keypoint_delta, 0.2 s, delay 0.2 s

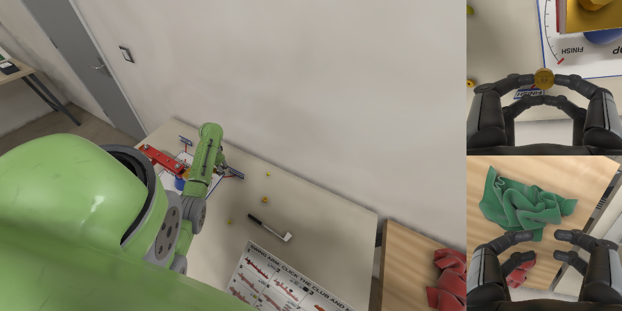R 653 658 -234, 0 100 0, -98 0 21, 28, tips 18 -22 130, 18 22 130, -18 22 130, -18 -22 130. L -83 718 465, 1 100 0, -77 1 63, 22, tips 19 19 131, 18 -19 131, -18 -6 130, -18 6 130. Base. Camera 853, 0 79 61, 100 0 0

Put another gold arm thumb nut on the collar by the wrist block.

R500500500504500499495500501t500500500i500501500m500500500r500500500 L390474543511499494484500507t500489494i500516492m500513491r500487492 B500500500
